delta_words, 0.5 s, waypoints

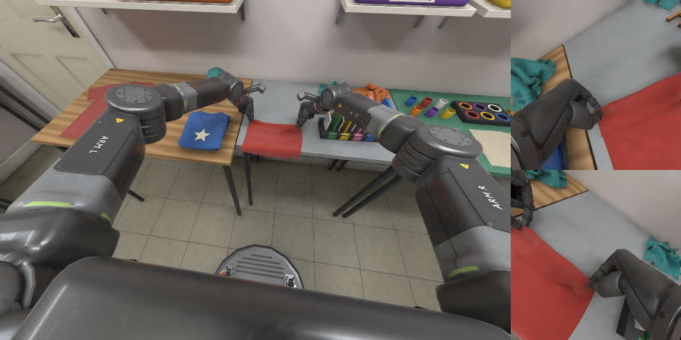R 186 530 566, -23 97 -10, -7 8 99, 0, tips 15 38 125, 17 51 126, 6 45 63, -10 43 56, -22 42 51. L -23 530 599, 18 97 -17, -14 -14 -98, 0, tips 16 -39 123, 17 -54 124, 7 -45 63, -10 -43 56, -22 -42 51. Base. Head 8 54. Camera 555, -1 85 53, 100 1 0

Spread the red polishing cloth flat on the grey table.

R right 7 up 7 away 40 tipaway 11 tipright 2t501519493i503482493m500500500r500500500l500500500 L right 2 up 7 away 26 tipaway 9 tipright 2t500489496i501510496m500500501r500501501l500500500 B500500500 E500500
